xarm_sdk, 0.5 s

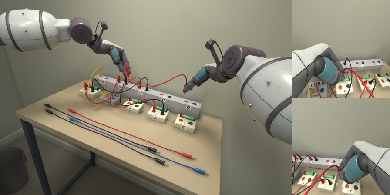R 916 -253 210, 2 60 -80, 100 -8 -4, 0, tips 18 46 153, 24 71 155, 9 56 78. L 917 43 208, 1 -61 -79, -99 -9 6, 0, tips 18 -48 153, 25 -72 155, 8 -56 78. Base. Camera 260 -314 483, 82 30 -48, 40 -91 11
right.set_servo_cartesian([915.6, -253.1, 210.0, -177.1, -37.0, 83.7])
right.set_gripper_position(0)
right.move_thumb(18.5, 46.0, 153.0)
right.move_index(24.2, 71.4, 155.0)
right.move_middle(8.9, 55.8, 78.2)
left.set_servo_cartesian([916.8, 43.1, 208.1, 175.8, -37.3, -82.3])
left.set_gripper_position(0)
left.move_thumb(17.7, -48.1, 152.9)
left.move_index(24.8, -72.0, 155.5)
left.move_middle(8.5, -56.2, 78.4)
base.move(0.0, 0.0, 0.0)

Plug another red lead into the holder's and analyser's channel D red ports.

right.set_servo_cartesian([915.1, -252.0, 209.7, -177.0, -37.0, 83.2])
right.move_thumb(21.2, 54.6, 150.8)
right.move_index(25.3, 63.6, 152.7)
right.move_middle(8.9, 55.2, 78.6)
left.set_servo_cartesian([916.6, 43.2, 207.5, 176.2, -37.8, -82.6])
left.move_thumb(22.6, -58.4, 149.9)
left.move_index(25.8, -63.0, 152.5)
left.move_middle(8.5, -56.2, 78.3)
base.move(-0.1, 0.0, 0.0)
